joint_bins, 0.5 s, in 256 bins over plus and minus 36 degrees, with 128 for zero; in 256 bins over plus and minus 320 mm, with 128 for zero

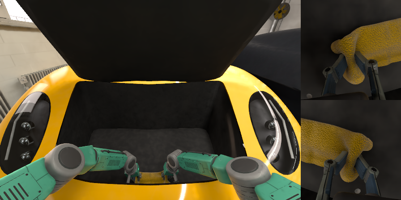R joints 63 4 66 39 -83 -41 35, 599 -96 278, 13 19 -97, 4 -98 -18, 12. L joints 71 -1 41 42 -60 -31 41, 591 86 278, 14 -17 -98, 5 -98 18, 12. Torso joints 14. Base. Head 0 26. Camera 136 0 1049, 90 0 -44, 0 -100 0

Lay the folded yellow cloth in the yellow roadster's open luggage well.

116 108 130 87 135 120 107 15 113 117 129 96 132 114 117 14 128 128 128 128 128 128
